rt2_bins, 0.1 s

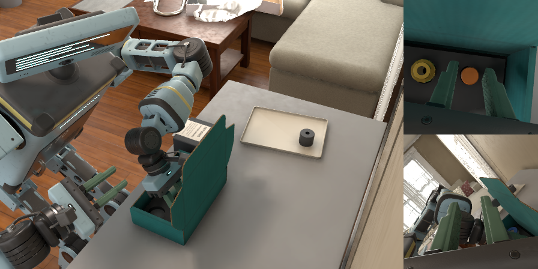R 504 -239 309, 29 95 9, 85 -22 -48, 26. L 543 -63 61, 50 -4 -86, -9 -100 -1, 31. Base. Camera 957 -694 949, -37 67 -65, 88 47 -2

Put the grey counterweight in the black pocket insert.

0 128 128 128 128 128 128 195 127 137 139 128 128 130 183 128 128 128
